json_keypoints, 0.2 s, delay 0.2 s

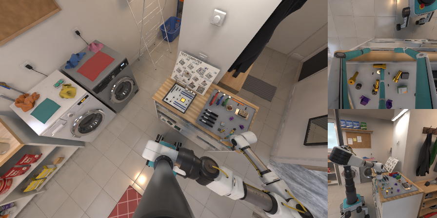R 315 -476 16, 0 0 -100, 67 74 0, 84, tips 0 -49 199, 42 24 200, -42 24 200. Base. Camera 33 9 1060, 34 14 -93, 37 -93 -1
{"arm": {"points": [314.7, -476.0, 136.1, 280.1, -514.3, 16.0, 349.5, -437.3, 16.2], "thumb": [0.0, -48.5, 199.5], "index": [41.6, 24.0, 199.7], "middle": [-41.9, 23.8, 199.7]}, "base": [0.0, 0.0, 0.000]}

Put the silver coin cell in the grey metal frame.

{"arm": {"points": [315.4, -482.0, 145.2, 280.7, -520.5, 25.2, 350.3, -443.3, 25.3], "thumb": [0.0, -48.9, 199.8], "index": [41.9, 24.3, 199.7], "middle": [-41.8, 23.6, 199.7]}}
